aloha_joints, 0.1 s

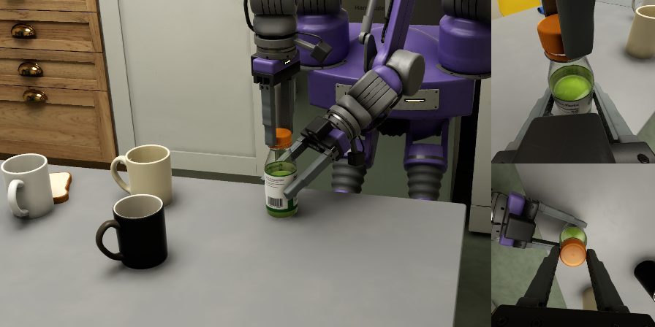R joints -7 29 101 -1 81 116, 543 -110 151, 0 0 -100, 95 -32 0, 40. L joints -19 39 150 38 26 -46, 546 -112 54, 70 -55 -46, -62 -79 1, 54. Torso joints 260. Camera 1721 213 688, -86 -28 -44, -29 96 -5
[-0.338, 0.681, 2.616, 0.656, 0.453, -0.806, 0.68, -0.116, 0.509, 1.757, -0.018, 1.418, 2.016, 0.51, 0.260]

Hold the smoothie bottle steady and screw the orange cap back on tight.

[-0.339, 0.679, 2.625, 0.645, 0.446, -0.793, 1.00, -0.116, 0.505, 1.747, -0.019, 1.417, 2.020, 0.99, 0.260]
